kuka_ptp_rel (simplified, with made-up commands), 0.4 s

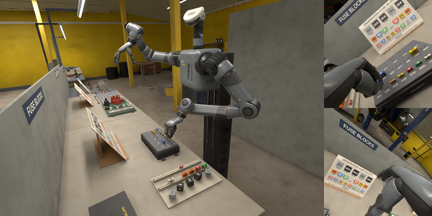R joints 70 71 -27 109 -104 101 -133, 504 -161 547, 0 0 -100, 100 0 0, 96, tips 17 -13 122, 29 106 123, 6 107 125, -18 107 121. L joints -29 35 -54 130 -45 -70 75, 305 125 103, 10 2 -99, -97 -21 -11, 0, tips 17 -40 122, 24 -55 124, 6 -54 124, -14 -43 57. Torso joints 804. Base. Camera 587 1027 626, -24 -91 -33, -96 28 -6

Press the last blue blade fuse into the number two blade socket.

R: PTP_REL {A1 -0.16, A2 0.15, A3 0.11, A4 0.13, A5 0.07, A6 -0.08, A7 0.01}
L: PTP_REL {A1 0.82, A2 0.51, A3 -0.45, A4 -2.12, A5 0.29, A6 1.30, A7 1.34}
